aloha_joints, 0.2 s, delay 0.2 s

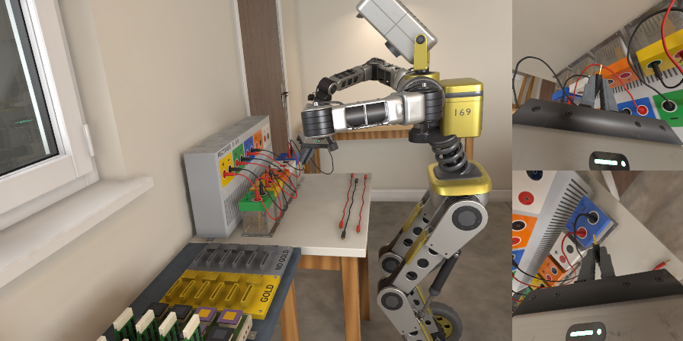R joints 113 63 -113 120 77 -68 -83, 463 -252 214, 43 3 -90, -54 -80 -28, 11. L joints 89 28 -96 119 53 -70 47, 440 1 174, 50 -27 -82, 72 66 22, 11. Torso joints 370. Base. Camera 144 1418 579, 31 -91 -29, -95 -29 -11
[1.547, 0.488, -1.681, 2.075, 0.928, -1.226, 0.826, 0.10, 1.967, 1.101, -1.967, 2.097, 1.337, -1.182, -1.454, 0.10, 0.370, 0.000, 0.000, 0.000]

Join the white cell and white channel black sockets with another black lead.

[1.437, 0.295, -1.668, 1.918, 0.590, -1.192, 1.129, 0.00, 1.924, 1.112, -1.948, 1.892, 1.494, -0.997, -1.927, 0.00, 0.372, 0.000, 0.000, 0.000]
